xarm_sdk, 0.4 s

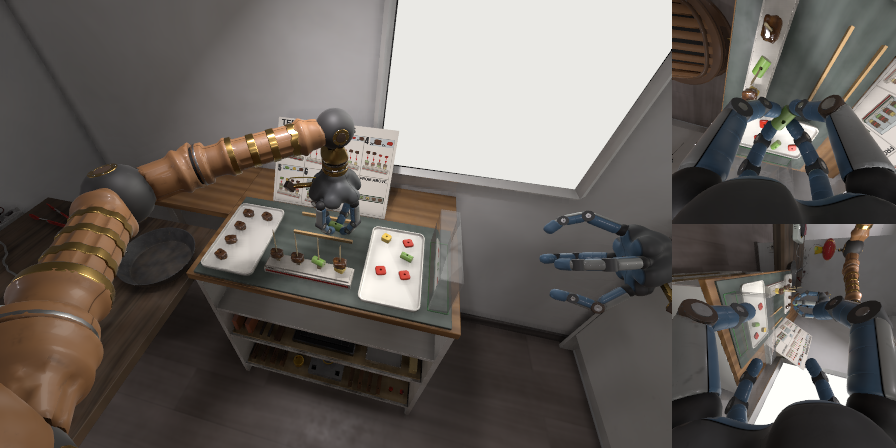R 561 -392 260, 12 94 -33, 73 14 67, 112, tips 0 -66 179, 66 0 179, 0 66 178, -66 0 178. L 705 82 168, 1 0 -100, 50 86 0, 31, tips 0 24 180, 19 0 177, 1 -26 180, -19 0 177. Base. Head 7 45. Camera 118 7 759, 70 9 -71, 12 -99 0
right.set_servo_cartesian([561.3, -392.0, 260.3, 116.0, -41.9, 154.7])
right.set_gripper_position(486)
right.move_thumb(0.0, -65.5, 178.6)
right.move_index(65.8, 0.0, 178.7)
right.move_middle(0.0, 65.8, 178.4)
right.move_ring(-65.8, 0.0, 178.4)
left.set_servo_cartesian([705.1, 81.5, 167.8, 179.8, 0.4, 149.8])
left.set_gripper_position(134)
left.move_thumb(0.0, 24.1, 179.6)
left.move_index(18.9, -0.3, 177.3)
left.move_middle(0.6, -26.2, 179.6)
left.move_ring(-18.8, -0.3, 177.5)
base.move(0.0, 0.0, 0.0)
head.move(7.0, 44.6)

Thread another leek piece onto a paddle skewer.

right.set_servo_cartesian([561.3, -392.0, 260.2, 116.1, -41.9, 154.6])
right.set_gripper_position(488)
right.move_thumb(0.0, -65.2, 178.6)
right.move_index(66.1, 0.0, 178.4)
right.move_middle(0.0, 66.1, 178.4)
right.move_ring(-66.1, 0.0, 178.4)
left.set_servo_cartesian([682.8, 173.5, 199.0, 179.9, -0.2, 147.6])
left.set_gripper_position(69)
left.move_thumb(0.0, 13.9, 174.6)
left.move_index(13.8, -0.3, 175.1)
left.move_middle(0.0, -10.8, 172.4)
left.move_ring(-12.8, -0.3, 174.2)
